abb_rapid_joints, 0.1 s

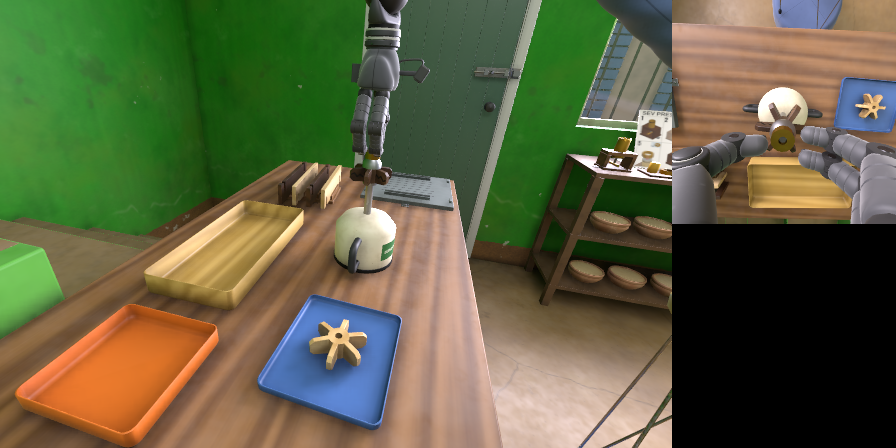R joints 133 22 -120 101 -71 37 69, 748 -77 247, -1 1 -100, -9 100 1, 36, tips 0 -30 159, 15 28 160, -15 28 160. Torso joints 522. Camera 584 529 394, 32 -84 -45, -92 -38 5
MoveAbsJ [133.1,22.1,-120.2,100.6,-71.0,36.8,68.7], vmax, fine, tool0;
g_MoveTo 36.1;
Set_thumb [0.0,-30.2,158.6];
Set_index [15.2,28.5,160.2];
Set_middle [-15.2,28.4,160.3];
Set_torso [522.5];

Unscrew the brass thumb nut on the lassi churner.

MoveAbsJ [131.7,22.6,-119.3,101.0,-71.4,35.4,75.5], vmax, fine, tool0;
Set_thumb [0.0,-30.0,158.5];
Set_index [15.2,27.9,160.4];
Set_middle [-15.2,27.9,160.4];
